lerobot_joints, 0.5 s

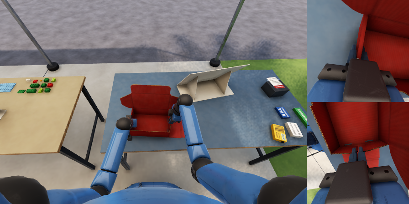R joints -7 14 90 12 -101 -77, 517 -113 856, 1 21 -98, 100 -5 0, 8. L joints -11 -2 96 -5 -63 10, 535 142 817, 53 -2 -85, -5 -100 0, 13. Torso joints 717. Base. Head 0 54. Camera 101 0 1634, 59 0 -81, 0 -100 0
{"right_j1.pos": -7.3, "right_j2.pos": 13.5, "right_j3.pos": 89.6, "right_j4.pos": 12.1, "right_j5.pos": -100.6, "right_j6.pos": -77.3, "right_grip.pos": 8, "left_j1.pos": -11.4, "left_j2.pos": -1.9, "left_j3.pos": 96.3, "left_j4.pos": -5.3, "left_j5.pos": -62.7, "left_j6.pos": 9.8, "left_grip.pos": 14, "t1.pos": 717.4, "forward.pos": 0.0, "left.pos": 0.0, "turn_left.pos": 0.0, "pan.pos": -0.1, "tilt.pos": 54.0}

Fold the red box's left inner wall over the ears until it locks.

{"right_j1.pos": -7.4, "right_j2.pos": 13.9, "right_j3.pos": 87.7, "right_j4.pos": 11.9, "right_j5.pos": -99.4, "right_j6.pos": -77.5, "right_grip.pos": 10, "left_j1.pos": -10.8, "left_j2.pos": -0.8, "left_j3.pos": 91.8, "left_j4.pos": -4.7, "left_j5.pos": -59.5, "left_j6.pos": 9.4, "left_grip.pos": 0, "t1.pos": 716.4, "forward.pos": 0.0, "left.pos": 0.1, "turn_left.pos": 0.0, "pan.pos": 0.0, "tilt.pos": 54.0}
